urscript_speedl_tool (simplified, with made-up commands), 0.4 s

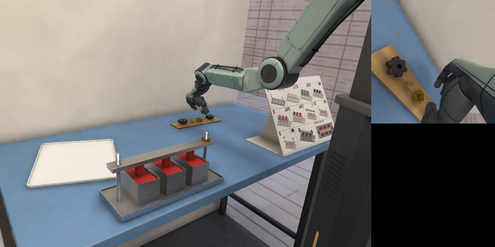R 95 390 1292, 38 88 28, -58 0 81, 23, tips 22 27 129, 22 86 130, 8 52 89, -13 48 80. Base. Camera 448, 2 33 94, 100 -6 0

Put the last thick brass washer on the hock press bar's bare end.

speedl(in_tool([0.015, 0.000, 0.029, 0.00, 0.00, 0.00]), a=5)
rq_move(203)
set_thumb([0.000, 0.000, 0.000])
set_index([0.000, 0.000, 0.000])
set_middle([0.000, 0.000, 0.000])
set_ring([0.000, 0.000, 0.000])
set_base([0.000, 0.000, 0.000])
